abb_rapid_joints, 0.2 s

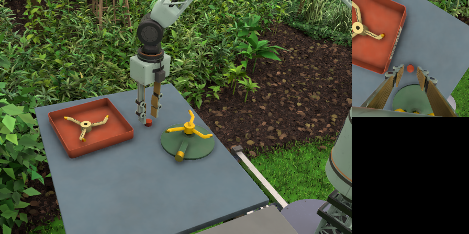R joints -44 52 93 0 35 -141, 643 582 52, 0 0 -100, 8 -100 0, 49. Torso joints 154. Base. Camera -197 1253 833, 58 -56 -59, -66 -75 7
MoveAbsJ [-43.6,51.6,93.4,-0.1,34.7,-140.8], vmax, fine, tool0;
g_MoveTo 49.1;
Set_torso [154.0];
Set_base [0.0,0.0,0.0];

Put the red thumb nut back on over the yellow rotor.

MoveAbsJ [-43.6,53.0,93.5,-0.1,33.1,-140.7], vmax, fine, tool0;
Set_base [-0.1,0.0,0.0];
